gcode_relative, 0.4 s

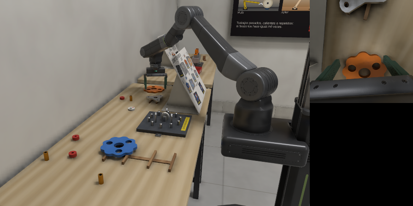R 588 -425 35, 0 0 -100, 93 36 0, 110. Base. Camera 184 1013 494, 26 -90 -35, -96 -27 0

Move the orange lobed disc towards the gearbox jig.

G91 G1 X-0.6 Y0.6 Z-2.6 A0.1 B0.1 C0.0 S109.6
